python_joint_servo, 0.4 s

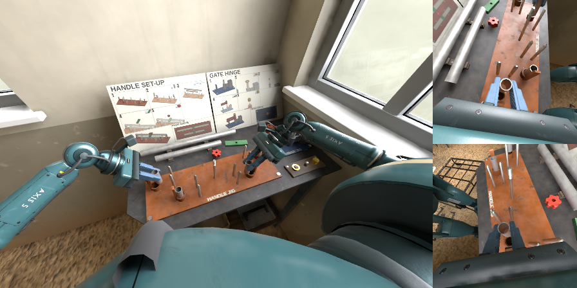R joints 12 64 -19 108 -78 75 -69, 381 -256 88, 1 67 -75, 100 -1 1, 21. L joints 46 38 -53 100 -95 71 -45, 453 64 89, 0 -65 -76, -100 1 -1, 21. Torso joints 447. Base. Head -20 45. Camera 106 -29 528, 67 -25 -70, -35 -94 0
right.servo_j([0.212, 1.115, -0.335, 1.890, -1.355, 1.316, -1.201])
right.gripper.move(0.021)
left.servo_j([0.800, 0.663, -0.927, 1.749, -1.658, 1.231, -0.782])
left.gripper.move(0.021)
torso.move(0.447)
base.move(0.000, 0.000, 0.000)
head.move(-0.357, 0.781)

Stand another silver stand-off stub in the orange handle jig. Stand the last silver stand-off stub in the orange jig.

right.servo_j([0.207, 1.121, -0.330, 1.874, -1.347, 1.319, -1.220])
right.gripper.move(0.000)
left.servo_j([0.796, 0.674, -0.924, 1.741, -1.646, 1.237, -0.796])
left.gripper.move(0.000)
head.move(-0.356, 0.781)
